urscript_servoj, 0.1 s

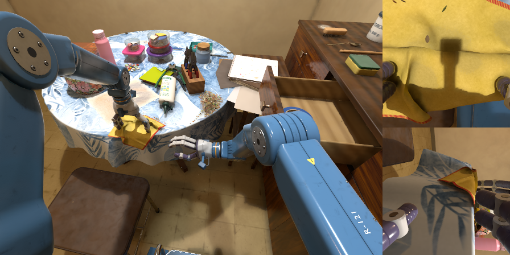R joints 101 -18 75 103 -76 -155, 554 137 730, 0 98 -17, 0 17 98, 59, tips 0 -39 145, 12 37 147, -12 37 147. L joints 132 14 83 -12 -46 84, 605 318 776, 3 1 -100, -7 -100 -1, 105, tips 0 61 146, 12 -60 147, -12 -61 147. Torso joints 560. Head 9 47. Camera 152 11 1321, 66 10 -74, 15 -99 0
servoj([1.7661, -0.3083, 1.3060, 1.7943, -1.3332, -2.6983]) # right
rq_move(136) # right
set_thumb([0.000, -0.039, 0.145]) # right
set_index([0.012, 0.037, 0.147]) # right
set_middle([-0.012, 0.037, 0.147]) # right
servoj([2.2990, 0.2391, 1.4469, -0.2158, -0.8046, 1.4617]) # left
rq_move(43) # left
set_thumb([0.000, 0.061, 0.146]) # left
set_index([0.012, -0.060, 0.147]) # left
set_middle([-0.012, -0.061, 0.147]) # left
set_torso([0.560])
set_head([0.1500, 0.8195])

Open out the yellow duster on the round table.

servoj([1.7634, -0.3077, 1.2999, 1.7924, -1.3315, -2.6934]) # right
rq_move(134) # right
set_thumb([0.000, -0.040, 0.146]) # right
set_index([0.012, 0.038, 0.147]) # right
set_middle([-0.012, 0.038, 0.147]) # right
servoj([2.2854, 0.2391, 1.4412, -0.2107, -0.8013, 1.4574]) # left
rq_move(44) # left
set_thumb([0.000, 0.062, 0.146]) # left
set_middle([-0.012, -0.060, 0.147]) # left
set_head([0.1480, 0.8201])
